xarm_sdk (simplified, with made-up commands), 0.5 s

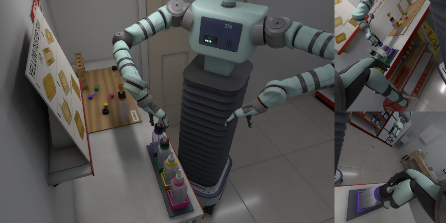R 486 -85 172, 0 -1 -100, 3 100 -1, 41, tips 12 12 105, 18 66 106, 3 66 105. L 337 210 182, 0 0 -100, -50 87 0, 81, tips 13 10 103, 18 -89 104, 3 -90 105. Base. Camera 1122 280 879, -68 -35 -65, -47 89 1
right.set_servo_cartesian([486.3, -84.5, 172.2, -179.7, 0.3, 178.3])
right.set_gripper_position(431)
right.move_thumb(12.4, 12.5, 104.8)
right.move_index(18.2, 66.1, 105.8)
right.move_middle(3.1, 65.8, 105.1)
left.set_servo_cartesian([337.2, 210.4, 182.4, 179.9, 0.2, -150.1])
left.set_gripper_position(850)
left.move_thumb(12.7, 10.3, 103.3)
left.move_index(17.8, -89.0, 104.3)
left.move_middle(3.5, -89.5, 105.2)
base.move(0.0, 0.0, 0.0)

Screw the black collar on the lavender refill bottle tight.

right.set_servo_cartesian([486.0, -82.5, 172.5, -180.0, 0.3, 220.6])
right.set_gripper_position(430)
right.move_thumb(12.5, 12.2, 104.8)
right.move_index(18.2, 65.4, 105.8)
left.set_servo_cartesian([337.5, 211.4, 182.1, 179.9, 0.2, -150.1])
base.move(0.1, 0.1, 0.0)
